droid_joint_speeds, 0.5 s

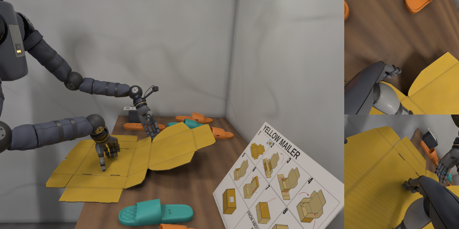R joints 10 30 -35 98 53 -56 -55, 432 -111 15, 17 -2 -99, 20 98 1, 96, tips 15 -11 122, 21 106 124, 4 106 125, -13 107 122, -28 104 102. L joints 37 14 -29 54 61 -59 74, 650 77 84, 2 -94 -34, -52 -31 80, 96, tips 15 12 123, 21 -106 124, 4 -106 126, -13 -107 122, -28 -105 102. Torso joints 819. Base. Camera 437 -1201 529, 22 94 -28, 98 -22 4

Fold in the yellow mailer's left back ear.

[0.00, 0.00, 0.00, 0.00, 0.00, 0.00, -0.01, 0.09, 0.000, 0.000, 0.000, 0.000, 0.000, 0.000, 0.000, 0.000, 0.000, 0.000, 0.000, 0.000, 0.000, 0.000, 0.000, -0.20, 0.23, -0.10, 0.69, 0.10, -0.30, 0.11, 0.00, 0.000, 0.000, 0.000, 0.000, 0.000, 0.000, 0.000, 0.000, 0.000, 0.000, 0.000, 0.000, 0.000, 0.004, 0.001, 0.001, 0.000, 0.000, 0.000]
